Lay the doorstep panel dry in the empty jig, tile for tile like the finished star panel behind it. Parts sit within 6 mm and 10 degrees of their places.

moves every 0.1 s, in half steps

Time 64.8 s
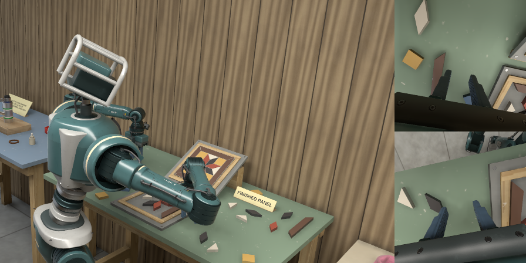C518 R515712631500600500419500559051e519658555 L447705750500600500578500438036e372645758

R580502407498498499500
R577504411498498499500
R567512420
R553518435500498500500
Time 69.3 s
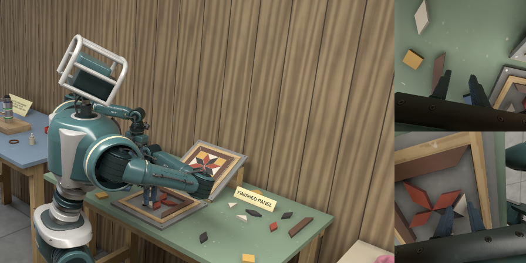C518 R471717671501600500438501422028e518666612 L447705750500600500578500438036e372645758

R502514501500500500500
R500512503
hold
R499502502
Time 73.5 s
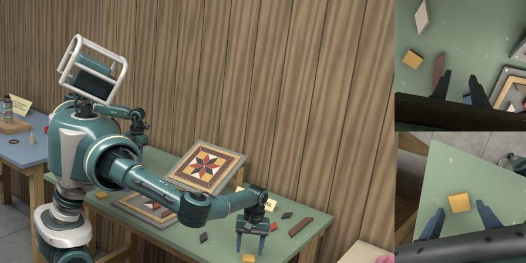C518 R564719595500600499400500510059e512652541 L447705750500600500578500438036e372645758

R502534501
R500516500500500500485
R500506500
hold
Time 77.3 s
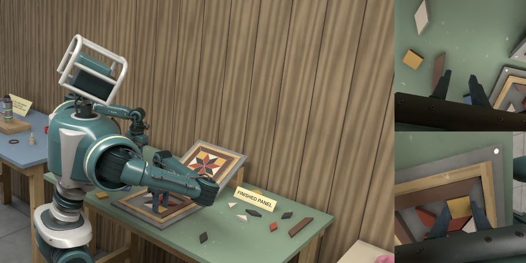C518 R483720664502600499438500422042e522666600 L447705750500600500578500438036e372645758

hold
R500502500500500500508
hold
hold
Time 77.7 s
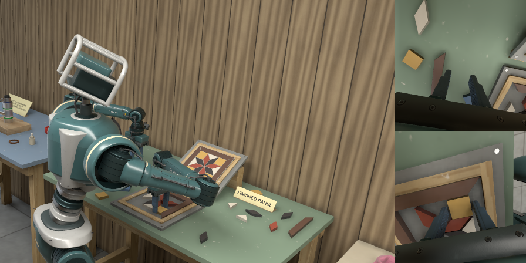C518 R483721664502600499438500422050e522666600 L447705750500600500578500438036e372645758

hold
R500490500
R501476498
R519464485500508500500
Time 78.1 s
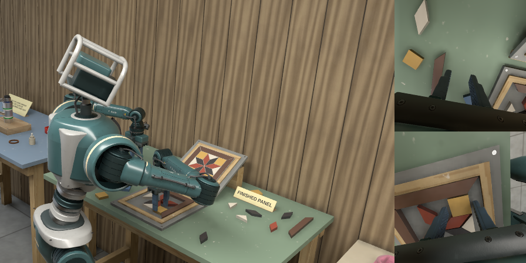C518 R483717664502600499437500422050e522665600 L447705750500600500578500438036e372645758

R548462458500524500500
R570470436500536500500
R583484423500540500500
R587494421500542500500
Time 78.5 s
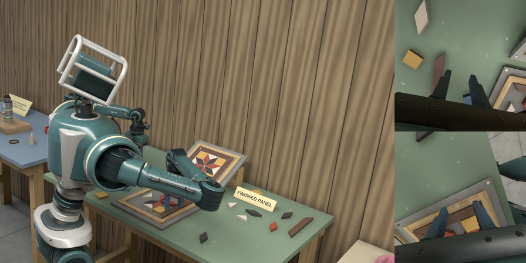C518 R499712650501600500419501441050e525661582 L447705750500600500578500438036e372645758

R587500418499544502500
R587502418500544500500
R587504421500544500500
R579508427498540499500
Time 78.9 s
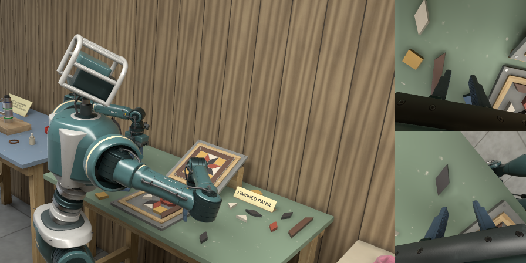C518 R517712632500600500404500471050e521657559 L447705750500600500578500438036e372645758

R568516439498534499500
R547520456500524500500
R527522475500512500500
R511518489
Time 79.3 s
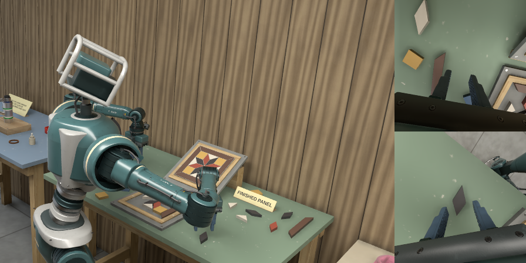C518 R526717624500600499401500486050e517656549 L447705750500600500578500438036e372645758

R504508498498502499500
hold
R499500502
hold
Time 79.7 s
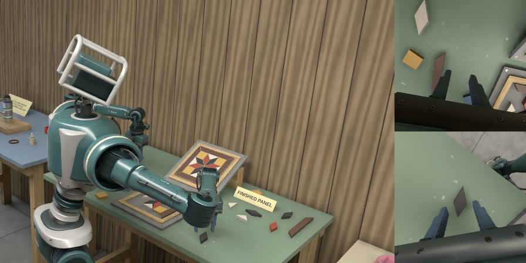C518 R526717624500600499401500486050e517656549 L447705750500600500578500438036e372645758

R500512500500500500492
R500530500
R500534500
R500524500
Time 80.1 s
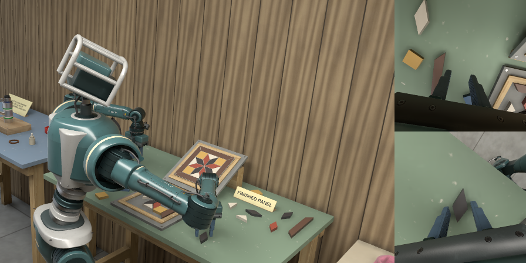C518 R526723624500600499401500486042e517658550 L447705750500600500578500438036e372645758

R500512500
hold
hold
R500500500503500500485
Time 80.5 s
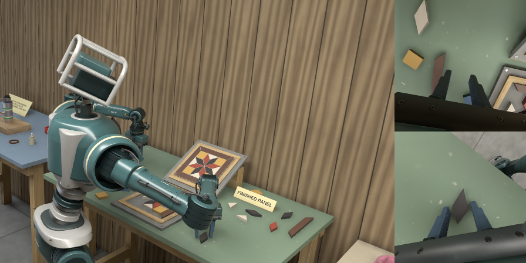C518 R526724624500600499401500486041e517659550 L447705750500600500578500438036e372645758

hold
R500500500500500500500
hold
R500496500
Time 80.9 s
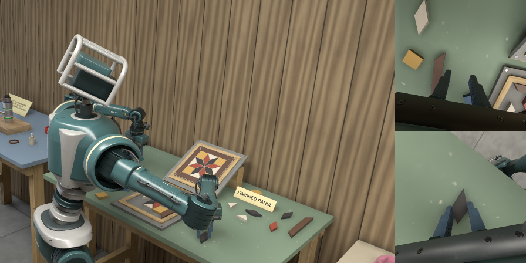C518 R526724624500600500401500486029e516659550 L447705750500600500578500438036e372645758

R500486500500500500497
R498470503500498500500
R483454522500490500500
R466446544500480500500e522484537
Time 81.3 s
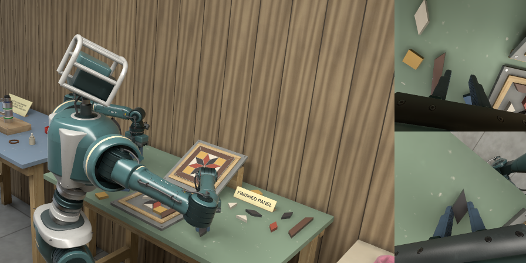C518 R524716627501600500402501481029e517657551 L447705750500600500578500438036e372645758

R446460567500472500500
R435480581500466500500
R430494587500462500500
R430498587500462500500
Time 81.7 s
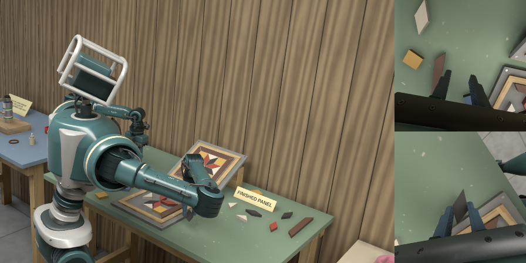C518 R510712644501600500410501457029e523658567 L447705750500600500578500438036e372645758

R428500589500462500500
R428500589500462500500
R430500587500462500500
R433502582502464501500
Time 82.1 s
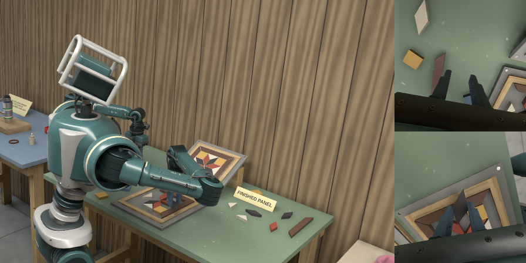C518 R494712663502600499426501433029e524661592 L447705750500600500578500438036e372645759

R442506571502468501500
R453510557500476500500
R473516532500486500500
R490518513
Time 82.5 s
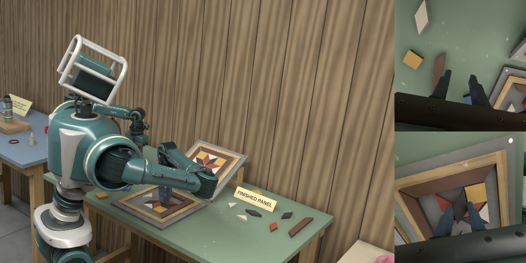C518 R486715673502600499437500422029e521663607 L447705750500600500578500438036e372645759

R500514500
hold
R500500500
hold
R500500500
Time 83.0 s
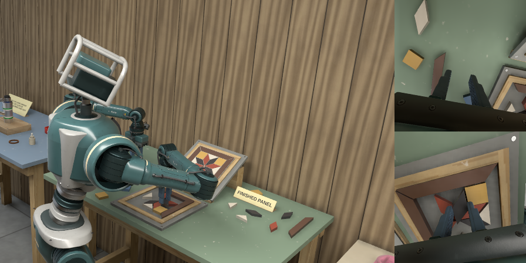C518 R486716674501600499437500422029e521664607 L447705750500600500578500438036e372645758

R500504500
R499510502
R499514502
R497514500
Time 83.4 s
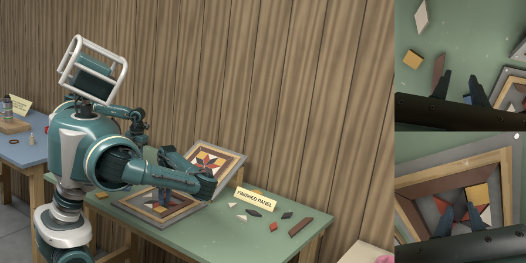C518 R486718674501600499437500422029e520664607 L447705750500600500578500438036e372645758

R497510500
R499506502
hold
hold
hold
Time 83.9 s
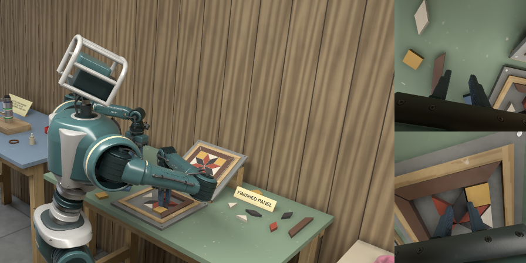C518 R486719674501600499437500423029e520665607 L447705750500600500578500438036e372645758

R500500500500500500508
hold
hold
hold
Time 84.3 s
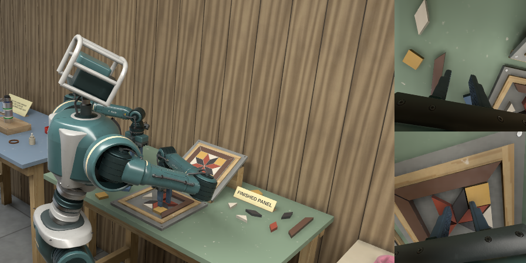C518 R486719674501600499437500423037e520665607 L447705750500600500578500438036e372645758

R500490500
R501474498
R511452489500506500515
R533432470502514501500
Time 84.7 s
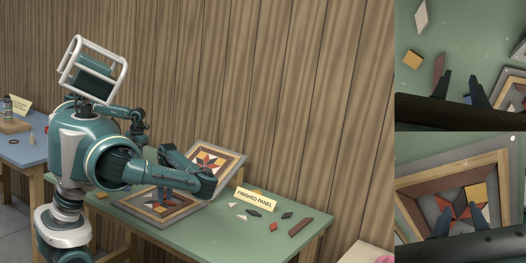C518 R487714673501600499436500424039e521663606 L447705750500600500578500438036e372645758

R558436449500522500500
R578462429500528500500
R590484420500534500500
R594496416500536500500
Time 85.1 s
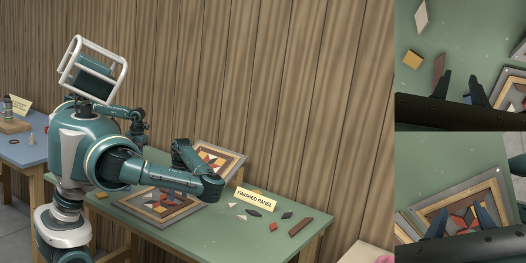C518 R502704659501600500421501438052e525657587 L447705750500600500578500438036e372645758

R594500416499536502500
R594500416497534500500
R595502414498534499500
R595502414500536500500
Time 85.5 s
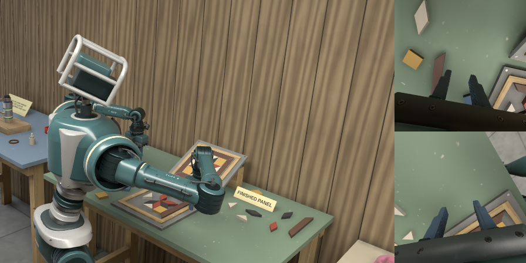C518 R522704641500600500408500461052e523655565 L447705750500600500578500438036e372645758

R594500416500536500500
R594500416498536499500
R587500421498534499500
R574500431498528499500
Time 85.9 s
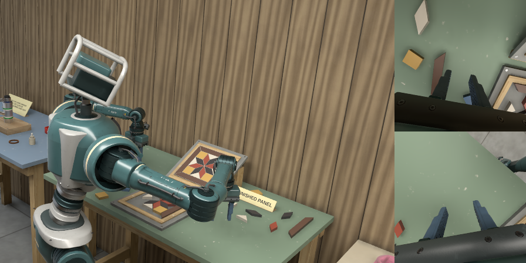C518 R542704623500600500401500487052e518652551 L447705750500600500578500438036e372645758

R558500449498522499500
R539500467500514500500
R522500482500508500500
hold
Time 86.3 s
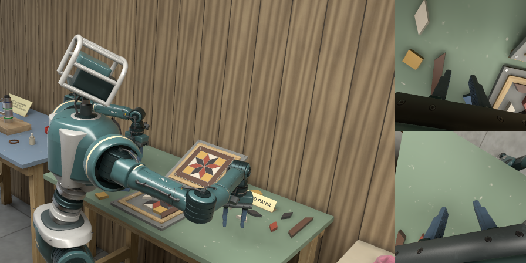C518 R551704614500600500400500499052e516652547 L447705750500600500578500438036e372645758

hold
hold
hold
hold
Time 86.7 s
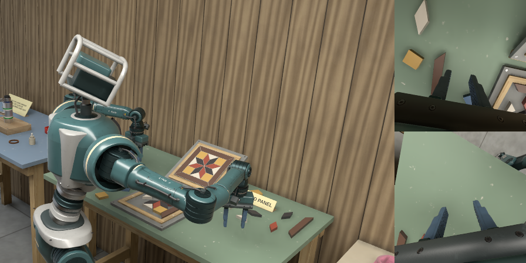C518 R551704614500600499400500499052e516652547 L447705750500600500578500438036e372645758

B500497505
B500493514
B500487525
B501482535
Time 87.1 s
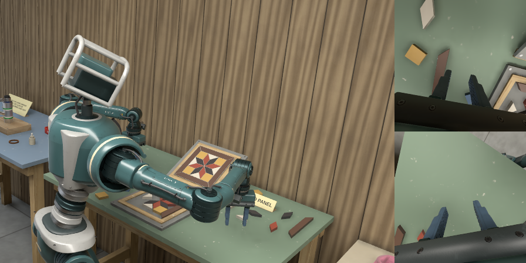C518 R554704619500600499400500494052e521652549 L442705748500600500581500442036e368645755

B501477544
B501473552
B502469558
B503467563
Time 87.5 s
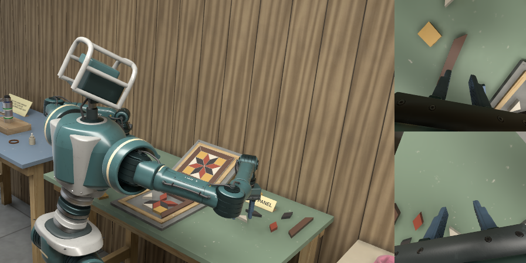C518 R560704632500600499403500478052e538652558 L430705742500600500590500456036e356645738

B503465567
B503464570
B503464571
B503464570
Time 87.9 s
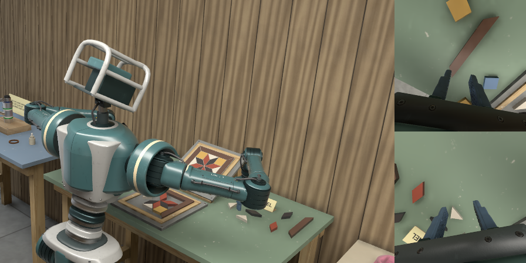C518 R566704651500600499409500458052e560652574 L415705732500600500597500475036e344645712

R500500500 B502465568
B502467564
B502470558
B502474551
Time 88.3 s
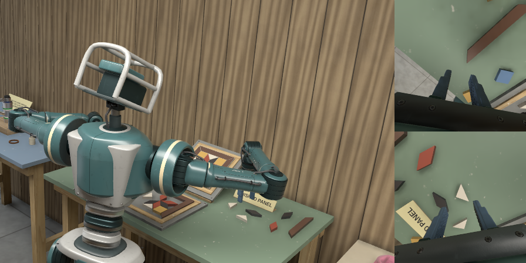C518 R567704669500600499419500442052e576652592 L404705720500600500600500494036e338645686

B501478543
B501482534
B500487525
B500492515
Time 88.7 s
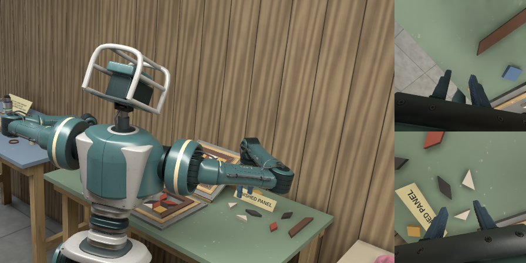C518 R566704678500600499425500434052e583652604 L399705713500600500600500504036e336645672

hold
hold
R513500500500504500500 B500500500
R527504501500510500500
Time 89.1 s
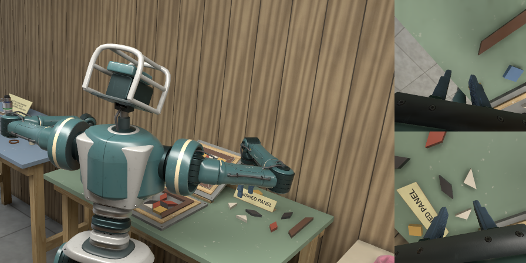C518 R568704678500600499424500435052e584652605 L399705713500600500600500504036e336645670

R547516501500518500500
R558532500500522500500
R544548499500516500500
R521558499501508498500
